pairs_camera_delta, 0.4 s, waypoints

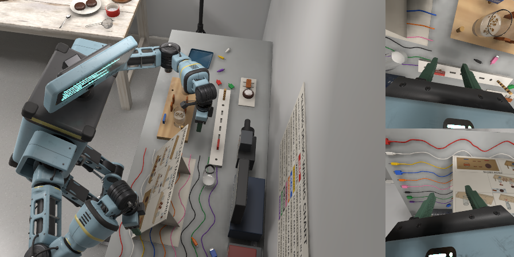R -194 327 1315, 11 59 80, -11 -79 60, 72. L 32 -22 1678, -10 58 81, 15 -79 59, 57. Base. Camera 1492, 2 -59 -80

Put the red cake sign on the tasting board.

R: position x=+0 y=+0 z=+0 rotation rx=+0.1 ry=+0.0 rz=+0.0 | L: position x=+92 y=+70 z=+35 rotation rx=+0.4 ry=-0.5 rz=+0.4 | base forward=+0 left=+0 turn_left=+0.0
